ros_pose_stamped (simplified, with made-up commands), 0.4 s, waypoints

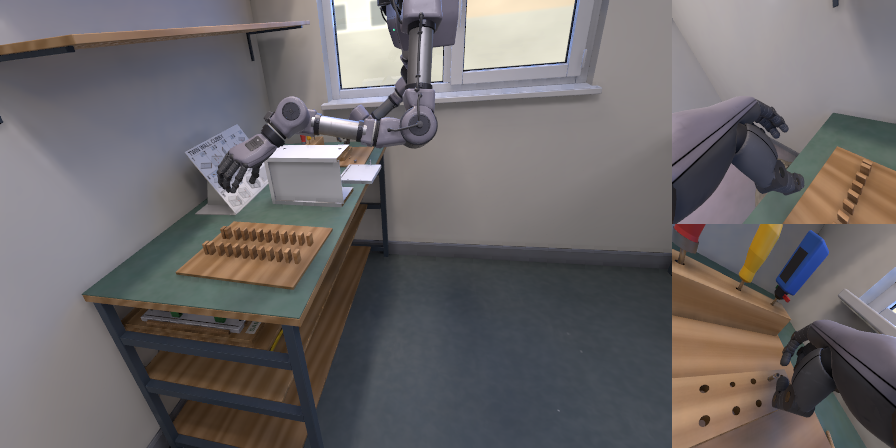R 294 -616 867, 12 -21 -97, 57 -78 24, 7, tips 16 31 108, 22 61 109, 5 44 74, -11 40 65, -27 38 59. L 541 432 1095, 42 -13 -90, -71 -66 -24, 65, tips 15 -6 124, 24 -87 125, 5 -87 125, -14 -86 122, -36 -87 109. Base. Camera 231 1323 1417, 7 -88 -47, -99 -2 -11
right_pose: {position: {x: 0.2942, y: -0.6159, z: 0.8675}, orientation: {x: 0.944, y: 0.307, z: 0.027, w: 0.119}}
right_gripper: {position: 0.0069}
right_thumb: {thumb_x: 0.0156, thumb_y: 0.0305, thumb_z: 0.1079}
right_index: {index_x: 0.0222, index_y: 0.0612, index_z: 0.1091}
right_middle: {middle_x: 0.0050, middle_y: 0.0436, middle_z: 0.0735}
right_ring: {ring_x: -0.0113, ring_y: 0.0401, ring_z: 0.0653}
right_little: {little_x: -0.0271, little_y: 0.0377, little_z: 0.0591}
left_pose: {position: {x: 0.5408, y: 0.4322, z: 1.0945}, orientation: {x: -0.884, y: 0.408, z: -0.226, w: 0.031}}
left_gripper: {position: 0.0654}
left_thumb: {thumb_x: 0.0148, thumb_y: -0.0065, thumb_z: 0.1241}
left_index: {index_x: 0.0241, index_y: -0.0869, index_z: 0.1253}
left_middle: {middle_x: 0.0050, middle_y: -0.0868, middle_z: 0.1254}
left_ring: {ring_x: -0.0143, ring_y: -0.0864, ring_z: 0.1222}
left_little: {little_x: -0.0365, little_y: -0.0872, little_z: 0.1095}
base: {forward: 0.0000, left: 0.0000, turn_left: 0.000}

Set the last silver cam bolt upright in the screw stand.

right_pose: {position: {x: 0.2965, y: -0.6223, z: 0.8401}, orientation: {x: 0.944, y: 0.307, z: 0.027, w: 0.118}}
right_gripper: {position: 0.0089}
right_thumb: {thumb_x: 0.0157, thumb_y: 0.0296, thumb_z: 0.1081}
right_index: {index_x: 0.0220, index_y: 0.0634, index_z: 0.1098}
right_middle: {middle_x: 0.0050, middle_y: 0.0436, middle_z: 0.0737}
right_ring: {ring_x: -0.0113, ring_y: 0.0401, ring_z: 0.0655}
right_little: {little_x: -0.0270, little_y: 0.0377, little_z: 0.0590}
left_pose: {position: {x: 0.5408, y: 0.4323, z: 1.0946}, orientation: {x: -0.884, y: 0.408, z: -0.226, w: 0.031}}
left_gripper: {position: 0.0652}
left_thumb: {thumb_x: 0.0149, thumb_y: -0.0066, thumb_z: 0.1242}
left_index: {index_x: 0.0241, index_y: -0.0871, index_z: 0.1253}
left_middle: {middle_x: 0.0050, middle_y: -0.0866, middle_z: 0.1253}
left_ring: {ring_x: -0.0144, ring_y: -0.0866, ring_z: 0.1224}
left_little: {little_x: -0.0370, little_y: -0.0872, little_z: 0.1089}
base: {forward: -0.0002, left: 0.0000, turn_left: 0.000}
